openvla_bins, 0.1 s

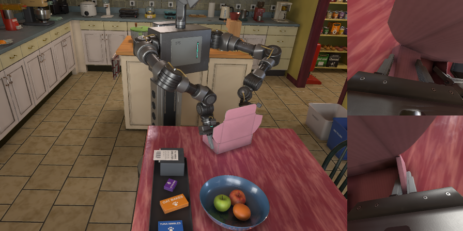R 212 164 1387, 22 98 -1, -89 20 -41, 9. L 396 81 1449, -5 98 -18, -82 -14 -55, 58. Base. Camera 832, 3 -88 -48

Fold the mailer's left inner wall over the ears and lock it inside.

128 128 128 128 128 128 0 127 131 129 134 134 117 130 128 128 128
